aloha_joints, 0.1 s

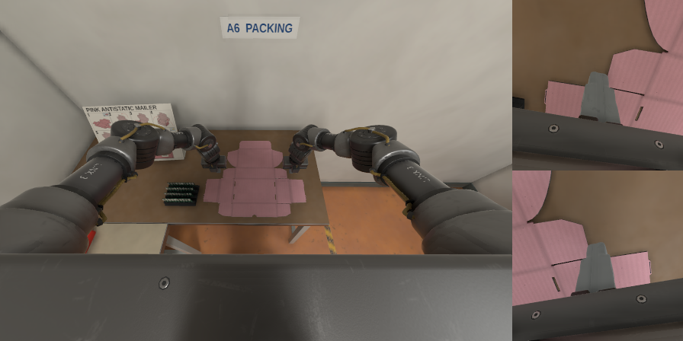R joints 66 11 -111 50 -50 -9 -47, 601 -180 848, 14 0 -99, 0 -100 0, 0. L joints 68 12 -116 52 -47 -5 -45, 603 197 849, 14 0 -99, 0 -100 0, 0. Torso joints 937. Base. Head 0 58. Camera 119 1 1618, 53 0 -85, 0 -100 0
[1.195, 0.211, -2.030, 0.916, -0.825, -0.094, -0.779, 0.00, 1.159, 0.188, -1.932, 0.881, -0.881, -0.153, -0.827, 0.00, 0.937, 0.000, 0.000, 0.000, 0.002, 1.010]

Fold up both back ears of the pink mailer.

[1.168, 0.188, -2.039, 0.855, -0.804, -0.075, -0.801, 0.00, 1.135, 0.164, -1.943, 0.821, -0.857, -0.134, -0.852, 0.00, 0.937, 0.000, 0.000, 0.000, 0.002, 1.010]
